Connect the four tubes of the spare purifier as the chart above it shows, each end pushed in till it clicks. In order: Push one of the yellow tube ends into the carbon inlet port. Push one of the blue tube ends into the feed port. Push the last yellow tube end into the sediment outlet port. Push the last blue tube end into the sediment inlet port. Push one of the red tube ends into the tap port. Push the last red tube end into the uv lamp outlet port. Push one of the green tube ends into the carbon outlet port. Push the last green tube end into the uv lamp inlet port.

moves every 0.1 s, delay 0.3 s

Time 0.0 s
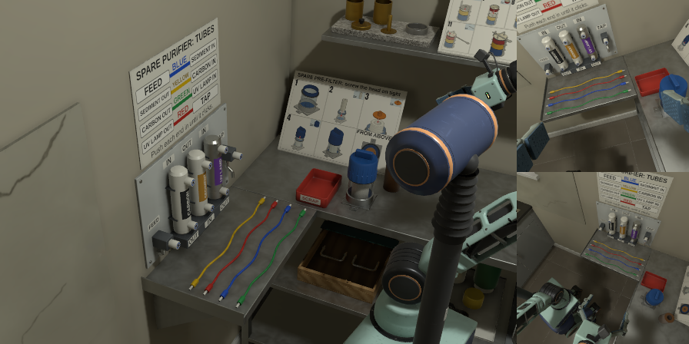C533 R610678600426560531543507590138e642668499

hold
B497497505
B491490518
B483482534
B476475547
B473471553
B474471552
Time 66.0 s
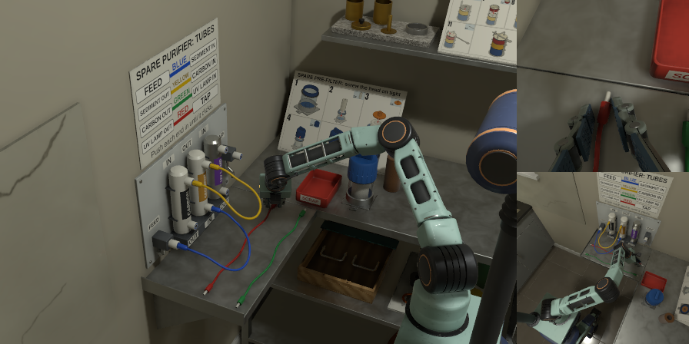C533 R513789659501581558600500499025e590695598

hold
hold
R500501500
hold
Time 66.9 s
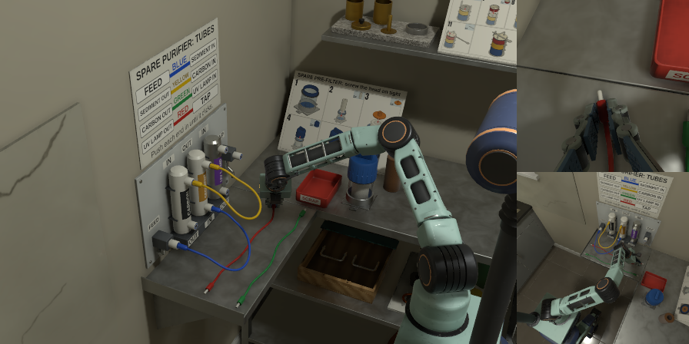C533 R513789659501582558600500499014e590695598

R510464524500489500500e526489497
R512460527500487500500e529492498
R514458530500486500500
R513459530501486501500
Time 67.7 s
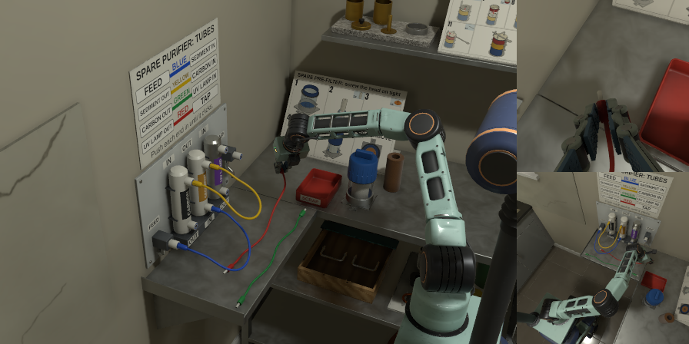C533 R521761678484582555596500529014e609689596

R511462525501486500500
R507468519501486500500
R497479502501486500500
R487492485501486500500
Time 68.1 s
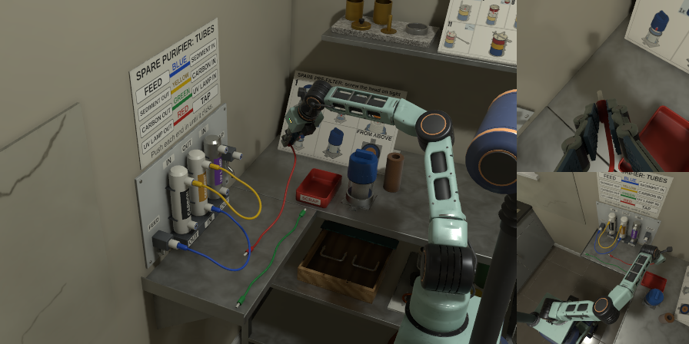C533 R527743690473582550588500548014e612692598

R479503470501486499500e511502500
R474509460500485500500
R471513456499485500500
R471512456499485500500
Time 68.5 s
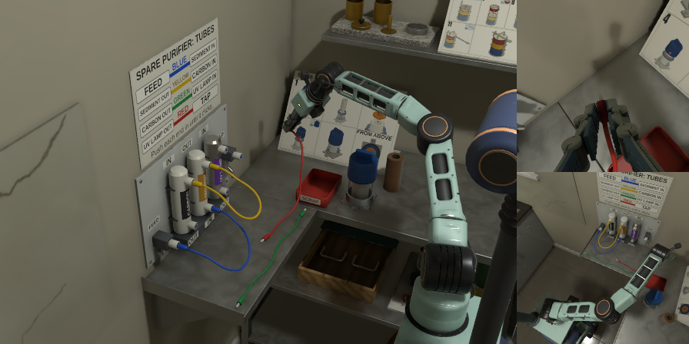C533 R525736688463582544576499565014e615694598

R472512459499485500500
R472512464499486500500
R473511474499488500500
R475509484500490500500
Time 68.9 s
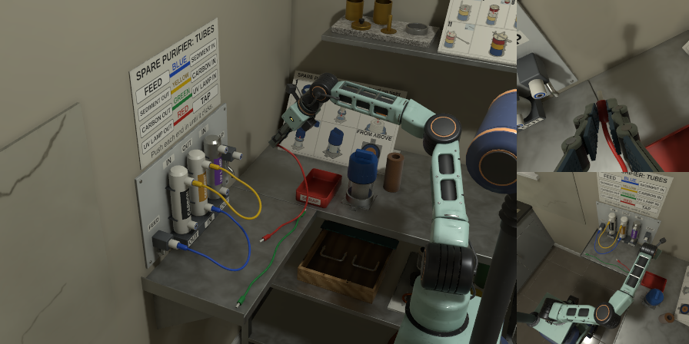C533 R512741670454582535559499580014e618694598

R481507493500493501500
R488504498
R495502500500499500500
hold
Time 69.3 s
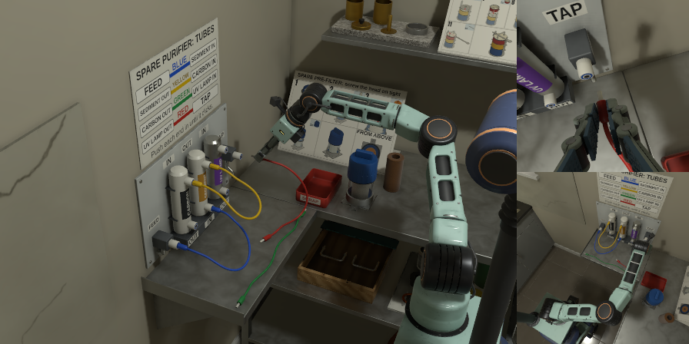C533 R501745660449582526545499589014e613698601

R500500500
hold
hold
hold
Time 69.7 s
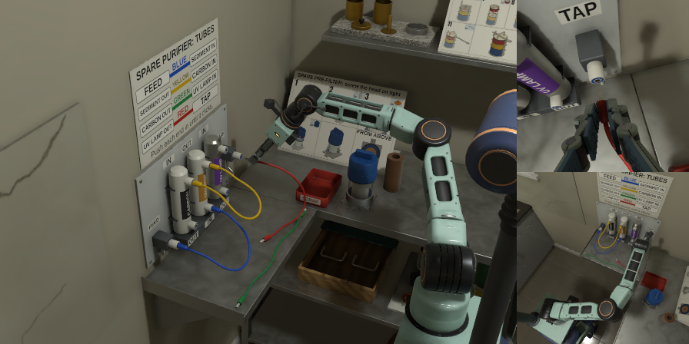C533 R499746660449582525543500590014e612698601

hold
hold
hold
hold
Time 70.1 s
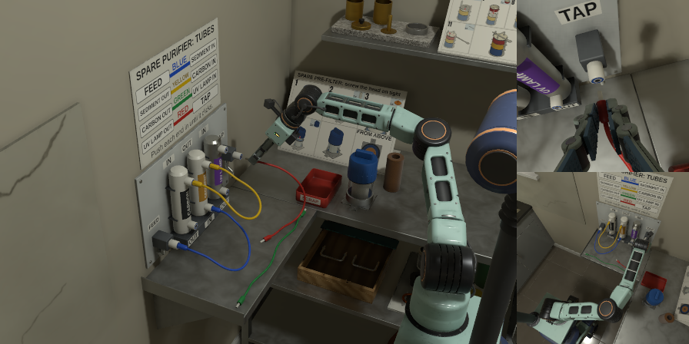C533 R499746660449582525543499590014e612698601

hold
hold
hold
hold
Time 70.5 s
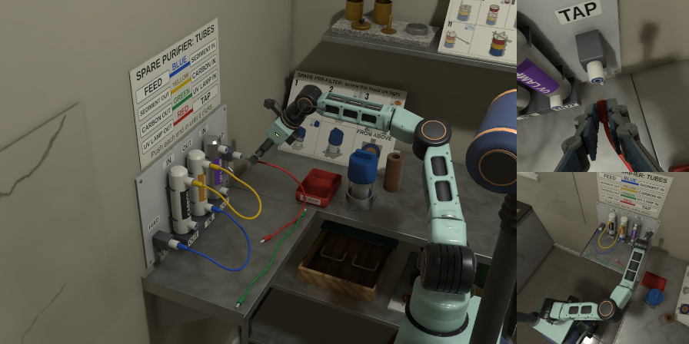C533 R499746660449582525543499590014e612698601

R497499503
R493499505500499501500
R492500504
R493500503
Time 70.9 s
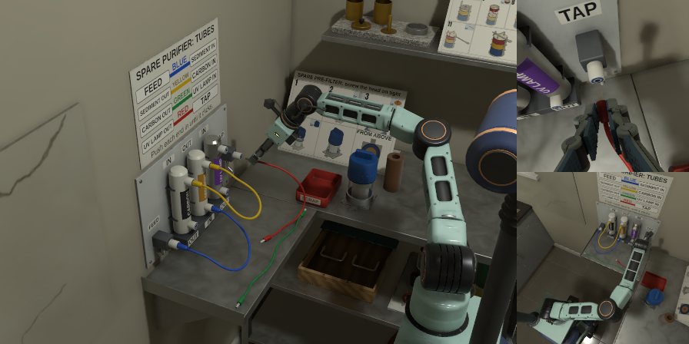C533 R499746660449582525543499590014e611698601

R493500503
R493500504
R495500503
hold
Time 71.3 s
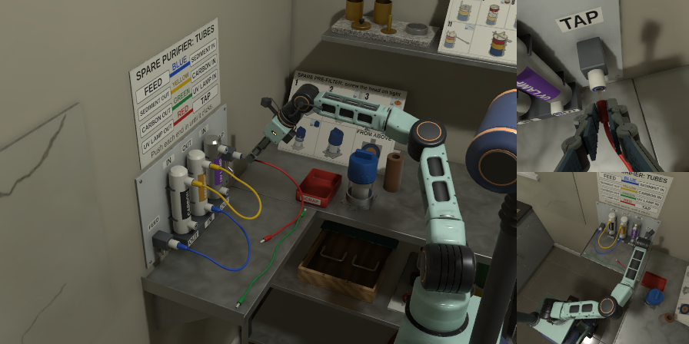C533 R496746661448582525542500591014e608700602

hold
R498500501
hold
hold
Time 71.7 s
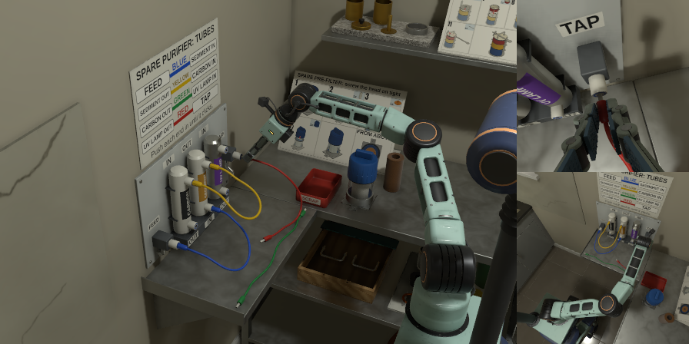C533 R495746662448582525543500590013e606700602

hold
R497500501
R494500503
R490500505
